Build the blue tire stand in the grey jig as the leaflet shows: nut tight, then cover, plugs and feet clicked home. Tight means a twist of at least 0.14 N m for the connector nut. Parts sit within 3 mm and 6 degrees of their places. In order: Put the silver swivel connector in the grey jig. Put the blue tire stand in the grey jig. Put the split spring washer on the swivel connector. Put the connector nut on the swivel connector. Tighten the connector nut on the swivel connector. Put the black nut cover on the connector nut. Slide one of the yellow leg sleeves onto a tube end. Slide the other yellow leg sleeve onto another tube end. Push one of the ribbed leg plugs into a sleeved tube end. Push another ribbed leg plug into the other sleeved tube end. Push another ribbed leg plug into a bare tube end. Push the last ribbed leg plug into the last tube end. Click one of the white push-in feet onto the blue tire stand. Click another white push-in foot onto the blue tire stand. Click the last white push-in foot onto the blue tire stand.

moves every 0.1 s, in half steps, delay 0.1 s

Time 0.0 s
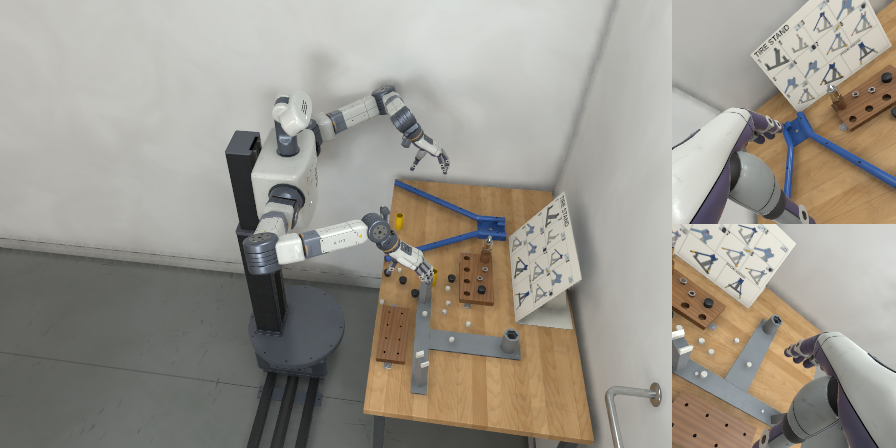C543 R545820531500600500599500483096t515488623i521606624m504606625r487607622l472604602e442771509 L575814649500600500401500517096t515512623i521394624m504394625r487393622l472396602e541792732

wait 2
Ri501500500r500489501l500498501
Ri502500500m501500500r500458494l502476507
Rm502500500r502437467l506446496
Rm502500500r503452448l507440467
Ri501500500l504464455
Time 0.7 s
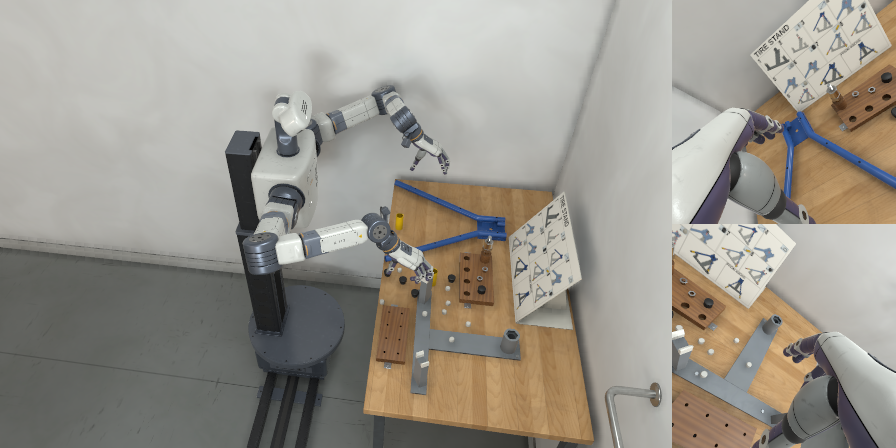C543 R545820531500600500599500483096t515488623i523606624m506606625r489542588l477547595e442771509 L575814649500600500401500517096t515512623i521394624m504394625r487393622l472396602e541792732

Rl501491467
Rl500501488
Rr500500495l501500495
Rl501501496 L496482501
Rr500500498l501500498 L493456504
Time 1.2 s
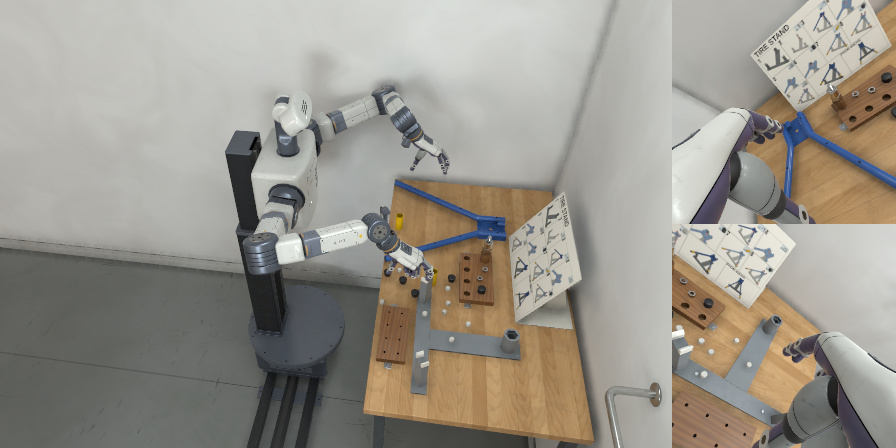C543 R545820531500600500599500483096t515488623i524605624m506606625r490540567l479538561e442771509 L575813649500600500401500517096t515512623i521394624m504394625r487393622l472396602e541792732

Rr500500499l500501499 L485422506505500503500e494448485
L479400506514500506500e485410475
L469384502524500512500e470372460
L462382498531498516500e456356446
L455384496534498518500e444358439
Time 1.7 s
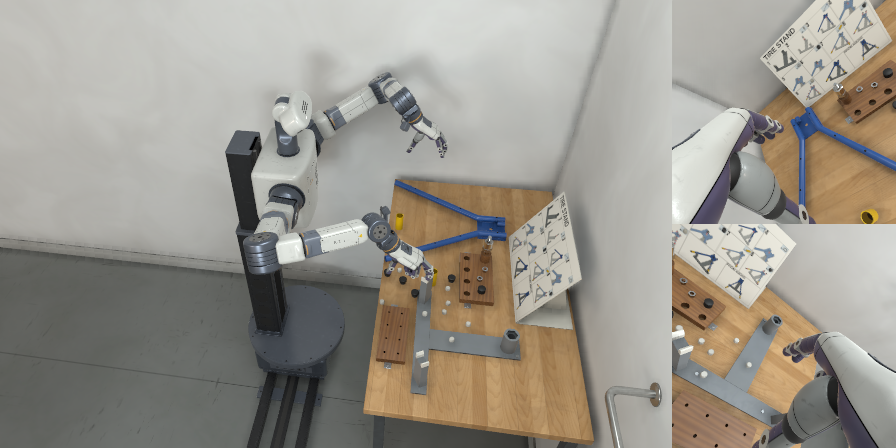C543 R545820531500600500599500483096t515488623i524605624m506606625r490540566l479539560e442771510 L569789651492599514402490516096t515512623i521394624m504394625r487393622l472396602e536769725

L450388493531498516500e434370435
L446390494524498512500e424382442
L442392493519498507500e416396451
L438392494e409408463
L436392495500500500500e408422474
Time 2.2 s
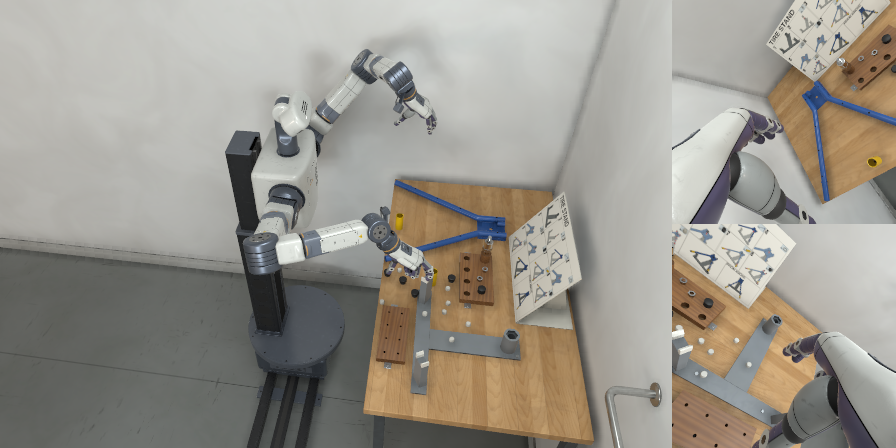C543 R546820531500600500599500483096t515488623i524605624m506606625r490540566l479539560e442770510 L555762650483593532403479511096t515512623i521394624m504394625r487393622l472396602e518741712

L436392495488502495500e423444490
L437392497480502489500e438462501
L444398499475502486500e450474508
L454406500473500487500e458480507
L481428499474500489500e475490509
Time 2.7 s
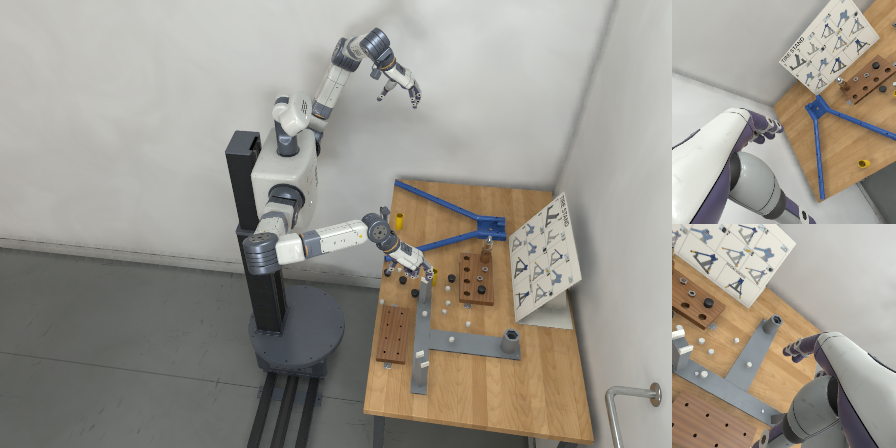C543 R545820531500600500599500483096t515488623i524605624m506606625r490540566l479539560e442771509 L541737648491598517402489515096t515512623i521394624m504394625r487393622l472396602e502731711

L513454501478500489500e493498512
L542488503481502491500e512510520
L560510506483502490500
L550518507486500494500
L526510503
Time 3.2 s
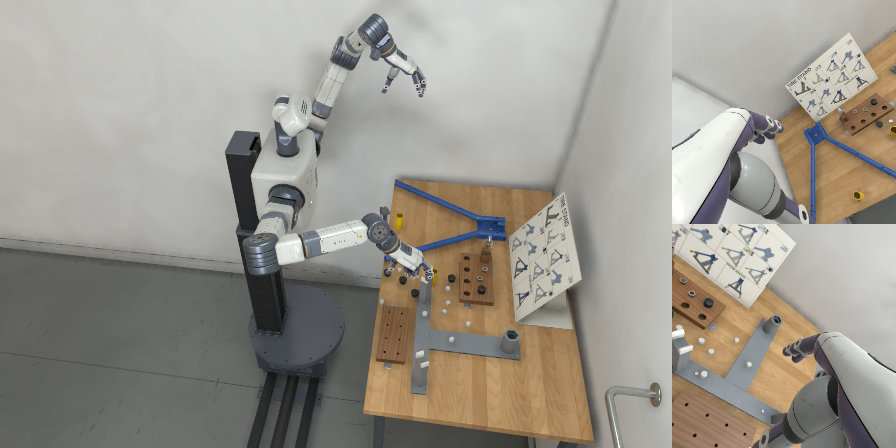C543 R546820531500600500599500483096t515488623i524605624m506606625r490540566l479539560e442771509 L549733649499600501401499516096t515512623i521394624m504394625r487393622l472396602e504733716

L504502499498500499500
hold
hold
B500500501
B500499507
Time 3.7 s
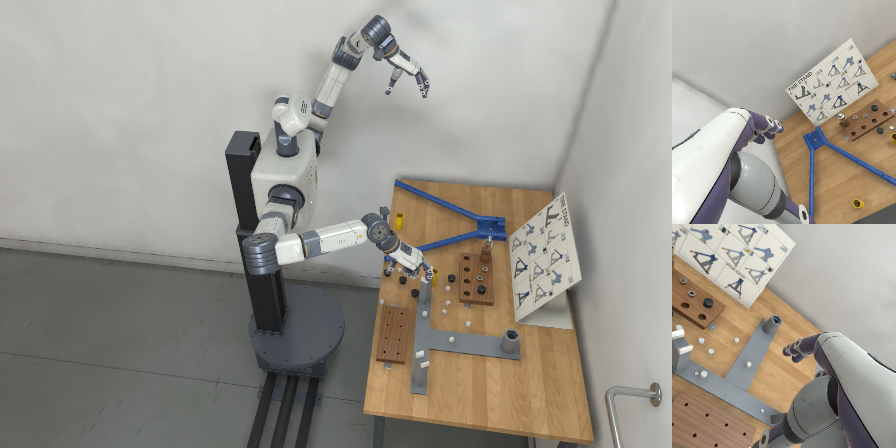C543 R545820531500600500599500483096t515488623i524605624m506606625r490540566l479539560e442771509 L550734648500600500401500516096t515512623i521394624m504394625r487393622l472396602e504734716

B500497517
B500496529
B500494540
B500492551
B499491560
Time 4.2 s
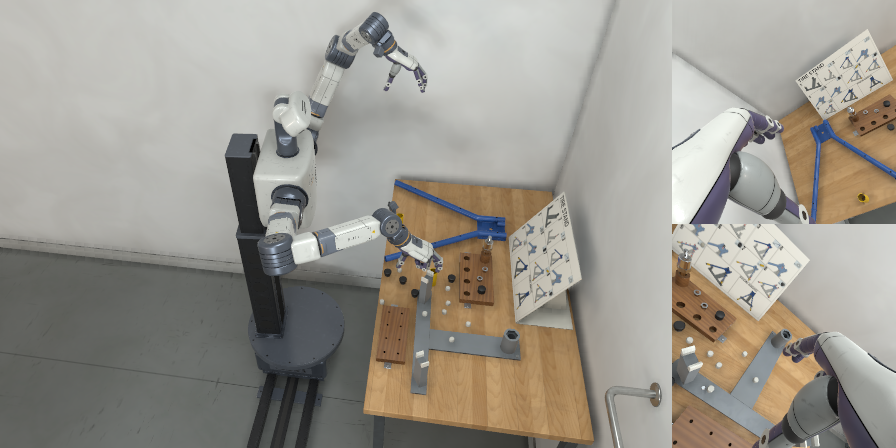C543 R558820542500600500600500495096t515488623i524605624m506606625r490540566l479539560e458771508 L548734659500600500400500505096t515512623i521394624m504394625r487393622l472396602e495734721

B498490567
B498489573
B498488577
B497488579
B496488579
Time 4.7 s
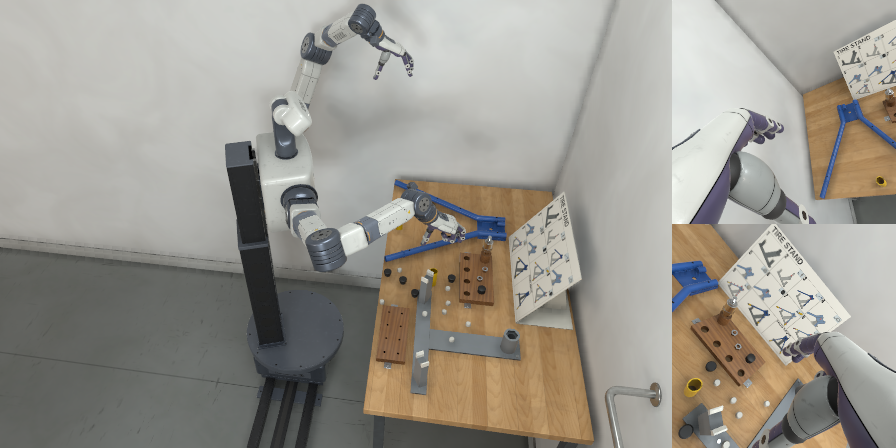C543 R579820572500600500598500522096t515488623i524605624m506606625r490540566l479539560e492770513 L539734682500600500403500478096t515512623i521394624m504394625r487393622l472396602e471734728

B495489579
B495490576
B495490572
B495492565
B495493556
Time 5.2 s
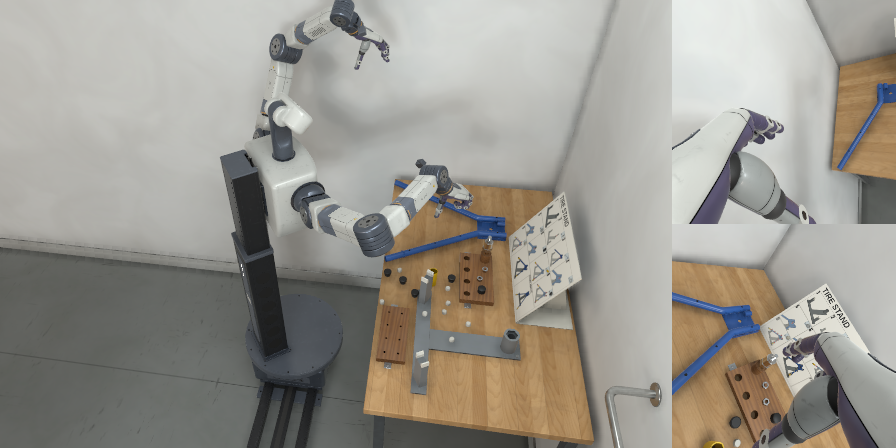C543 R590820608500600500588500548096t515488623i524605624m506606625r490540566l479539560e523770527 L522734702500600500412500452096t515512623i521394624m504394625r487393622l472396602e444734728

B496495547
B496496538
B497497526
B498498515
hold
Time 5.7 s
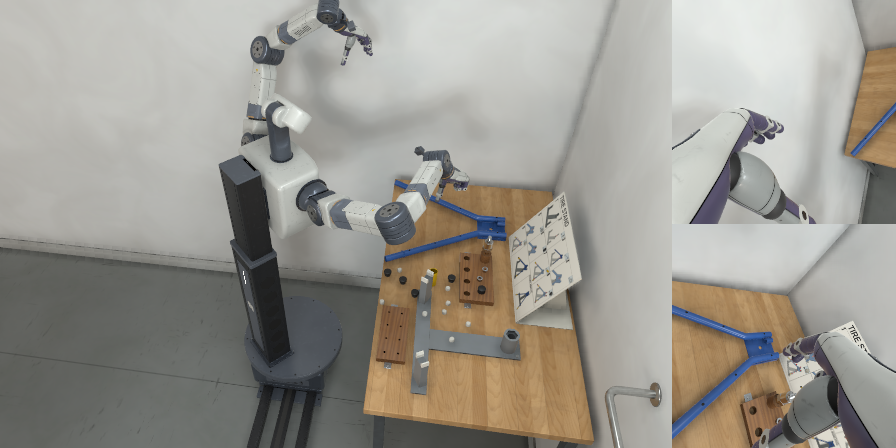C543 R591820624500600500581500558096t515488623i524605624m506606625r490540566l479539560e534770535 L511734710500600500419500441096t515512623i521394624m504394625r487393622l472396602e431734725

hold
hold
hold
hold
hold
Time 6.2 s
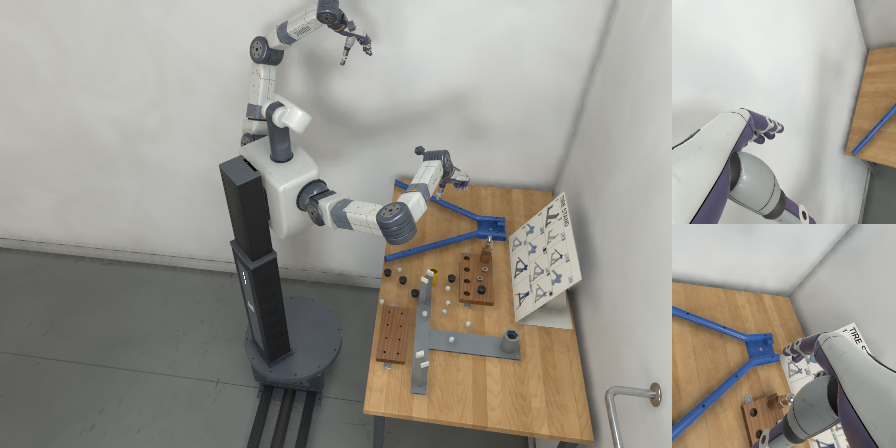C543 R591820624500600500581500559096t515488623i524605624m506606625r490540566l479539560e534771535 L511734710500600500419500441096t515512623i521394624m504394625r487393622l472396602e431734725

hold
R501516498502498499500t500504501i500497501m500496500
R504532493504498499500t500509502i500493502r500501499l500500499
R509554487505496496500t500503501i500494501m500496500r500501500l500499500
R516564481507492496500t500506500i500495500m500495500
R522570475509488495500t500504500i500497499m500495500r500500501l500500501
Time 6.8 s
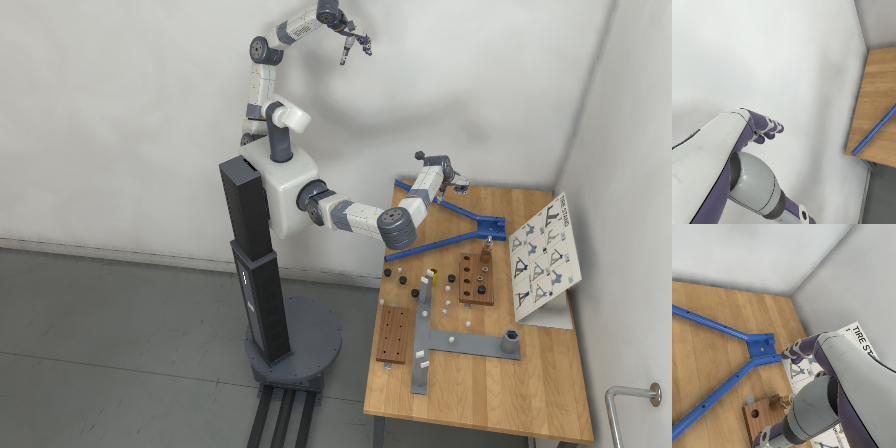C543 R593827623501600503580497560092t515493625i524598626m506602625r490541566l479539559e535779532 L511734710500600500419500441096t515512623i521394624m504394625r487393622l472396602e431734725

R531570469509486495500i500497500m500495500
R541568462505482495500t500504500i500496500m500495500
R548564462503478495500i500495500m500495500
R554556464499476498500t500504500i500496500m500495500
R562552468498474501500t500503500i500495500m500495500
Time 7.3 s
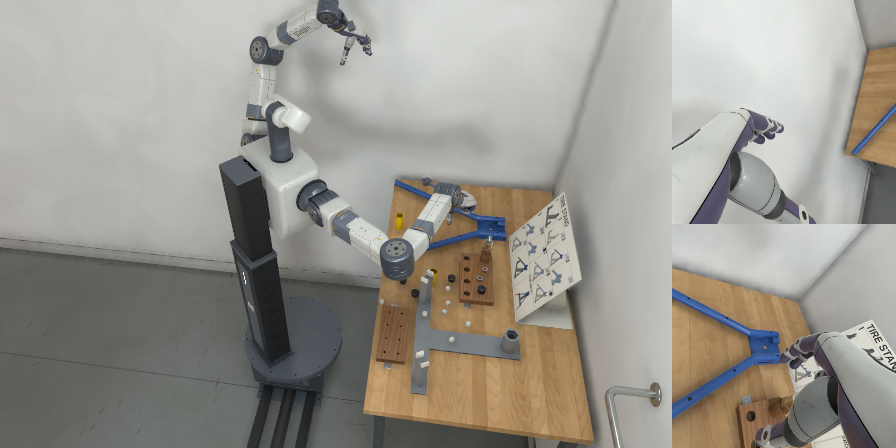C543 R602843615504600509570491571077t515501625i524592625m506593625r490540566l478539560e536802526 L511734710500600500419500441096t515512623i521394624m504394625r487393622l472396602e431734725

R569542473494472500500t500503500i500495500m500495500
R574536484494472500500t500503500i500496500m500495500
R579530493492472500500t500503500i500495500m500495500
R579532499490472503500t500509500i500495500m500495500
R573538503492476502500t500510500i500495500m500495500
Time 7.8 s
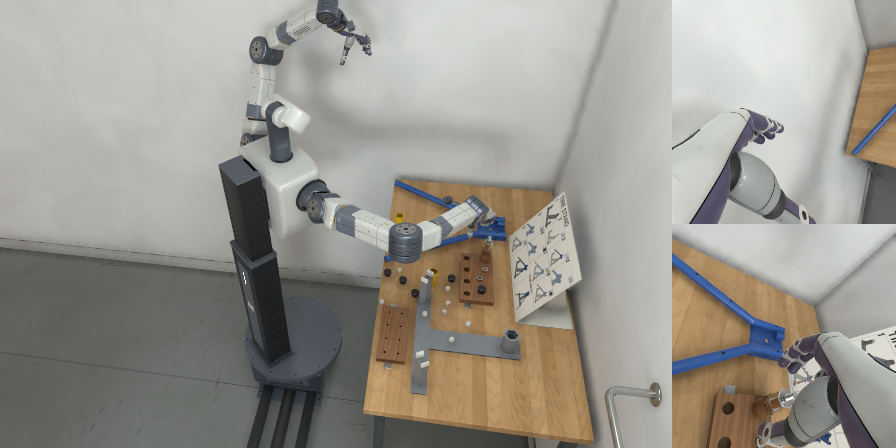C543 R619852610501600504552496585064t515506625i524584625m506585625r490540566l478539560e547787540 L511734710500600500419500441096t515512623i521394624m504394625r487393622l472396602e431734725

R562542506494482502500t500503500i500495500m500495500
R541542505t500503500m500496500
R523538502t500505499i500497499r500500499l500500499
R508524500t501520497i499491499m500491498r500500497l501500497
R502510499t500504499i500497500m500497499r500500499l501500500
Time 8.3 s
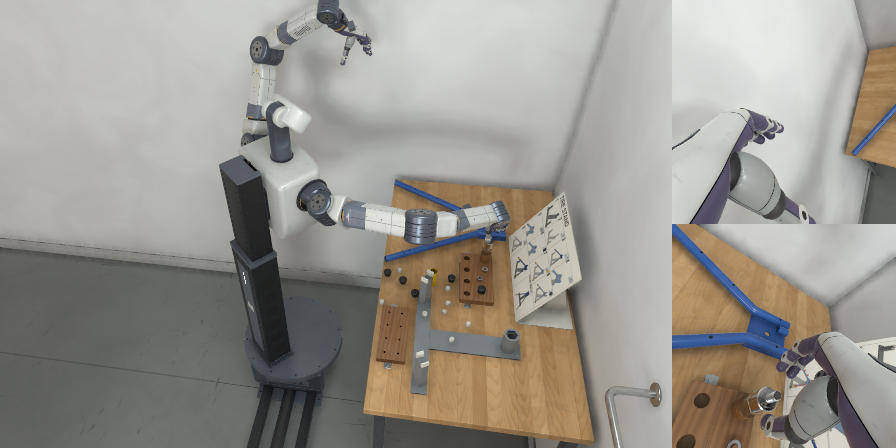C543 R631862611500600500543500591047t515516624i523577625m506579625r490541566l478539559e555790551 L511734710500600500419500441096t515512623i521394624m504394625r487393622l472396602e431734725

Rt499495501i500503501m500502501r500500501l500500501
hold
hold
R499520498500498500500
R499538496
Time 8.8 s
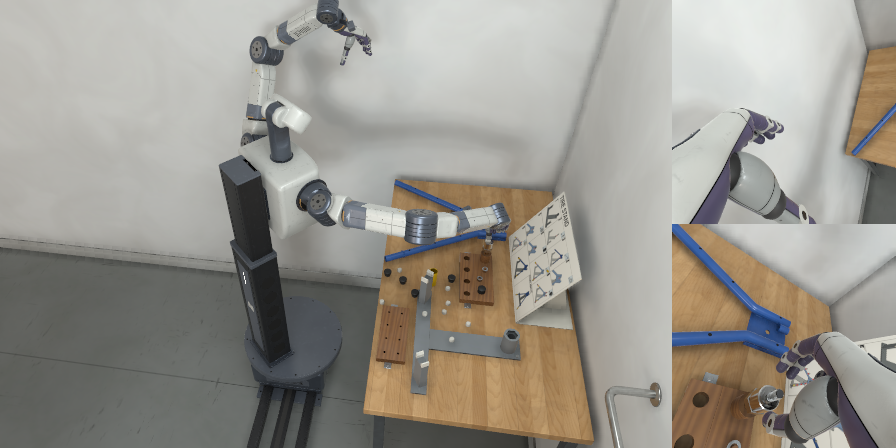C543 R631862611500600500543500590048t515516625i523578626m506578626r490540566l478539560e555790551 L511734710500600500419500441096t515512623i521394624m504394625r487393622l472396602e431734725

R499550496
R502544499
R500528500
hold
R498502501
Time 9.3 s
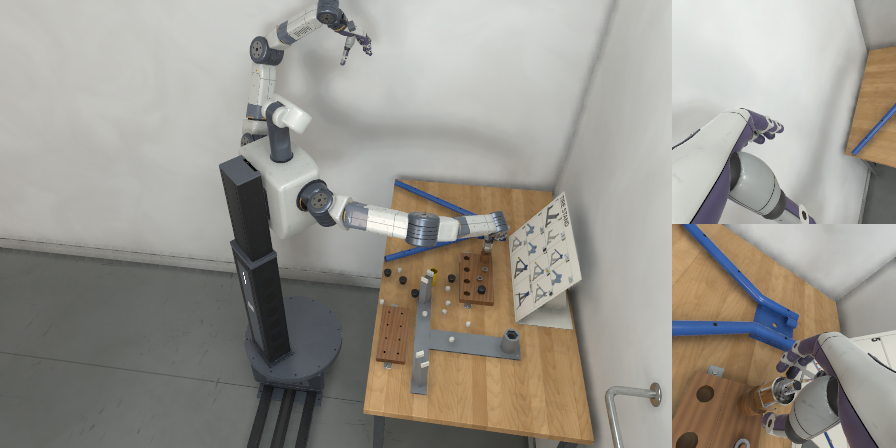C543 R631872610500600500542500591048t515516625i523578626m506579626r490540566l478539560e556794552 L512734710500600500419500441096t515512623i521394624m504394625r487393622l472396602e431734725

Rt500506500i500494500m500494500
hold
Rt500506500i500494500m500494500
Rt500505500i500494500m500494500
Rt500505500i500494500m500494500
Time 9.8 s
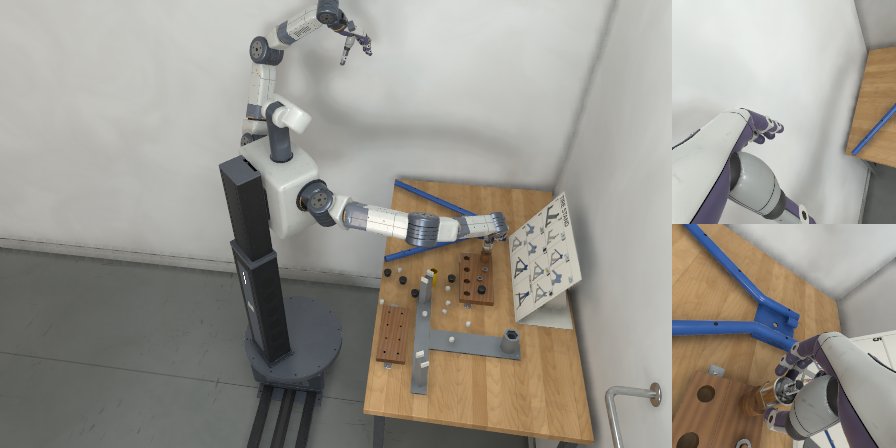C543 R631872610500600500542500591035t515522625i523572626m506572626r490540566l478539560e556794552 L511734710500600500419500441096t515512623i521394624m504394625r487393622l472396602e431734725

Rt500505500i500494500m500494500
Rt500506500i500494500m500494500
Rt500503499i500498499m500498499
Rt501513496i500494498m500494497r500500499l501500499
Rt502524492i499490496m500490495r500500497l501500497
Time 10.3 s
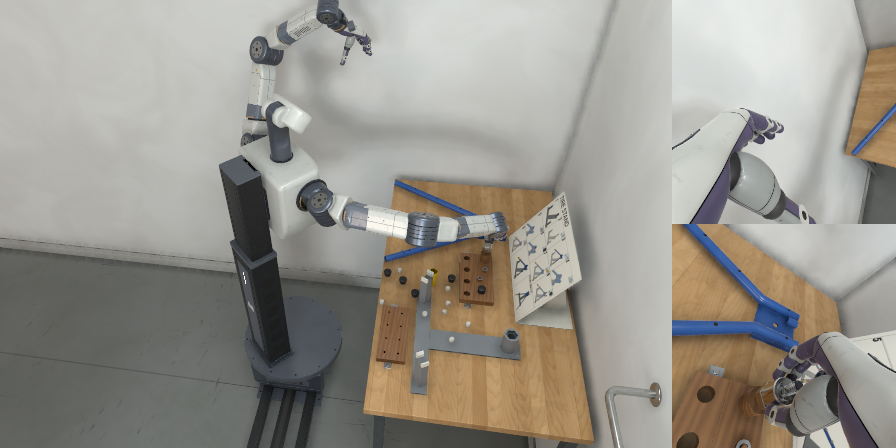C543 R631872610500600500542500591026t515525625i524566625m506566626r490540566l479539559e556794552 L511734710500600500419500441096t515512623i521394624m504394625r487393622l472396602e431734725

Rt503530489i498486495m500486494
Rr500500497l501500497
Ri498486496r500500497
Rm499486494l500500498
Rr500500497l500500498
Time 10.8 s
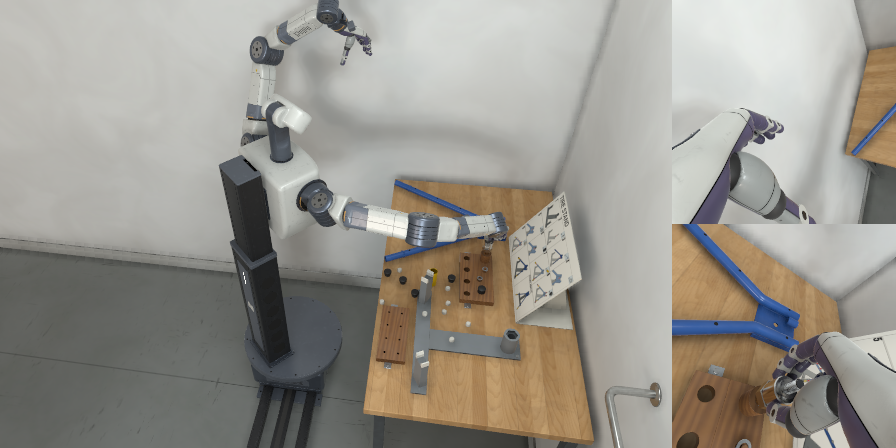C543 R631872610500600500542500591024t515527624i524565625m506566625r491540561l479539555e556794552 L511734710500600500419500441096t515512623i521394624m504394625r487393622l472396602e431734725

hold
R500488500r500500497l500501498
R500470500
R500450500
R500442500t503528490i497485495r499501499l500501499
R499438498
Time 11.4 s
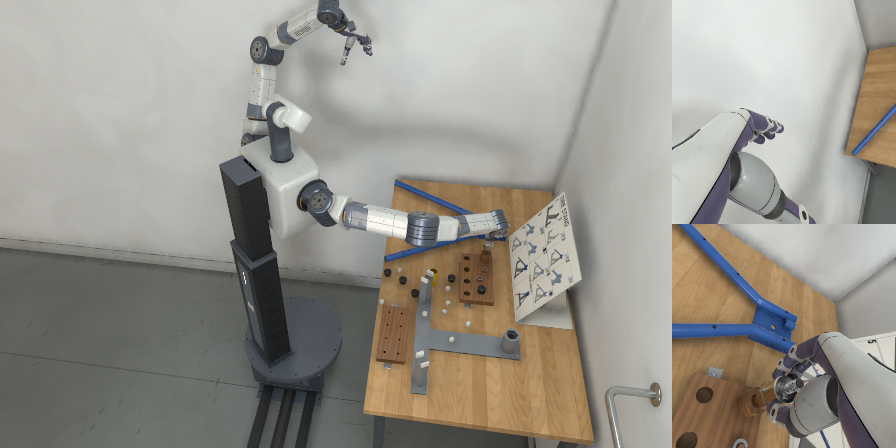C543 R631866610500600500542500591024t515527624i524565625m506566625r491540558l479540552e555791551 L512734710500600500419500441096t515512623i521394624m504394625r487393622l472396602e431734725

R500440494500504500500
R500446471500510500500r500501499l500501499
R499458438500518500500
R499472405500524500500
R500486386500530500500r500502499e453518434
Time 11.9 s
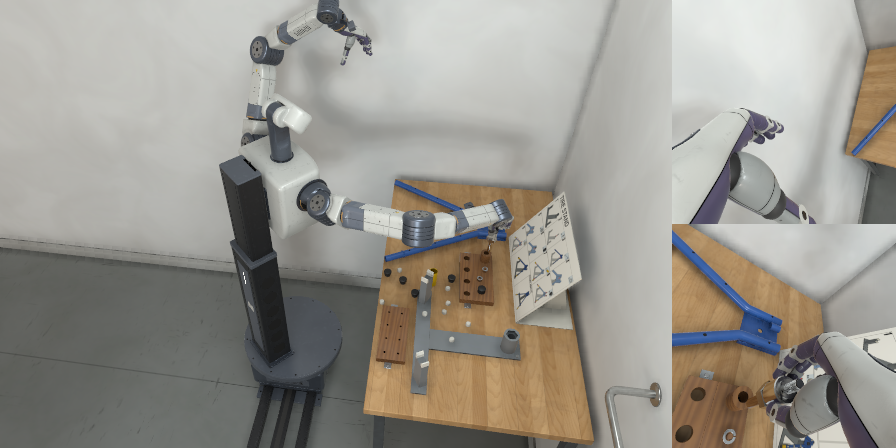C543 R631854602500600500549500587024t515527624i524566625m506566625r490542556l478542551e549789543 L512734710500600500419500441096t515512623i521394624m504394625r487393622l472396602e431734725

R500496380500536500500e450532433
R500500380500538500500e449546435
R502500381500540500500
R503498383499540498500
R503496385498540499500
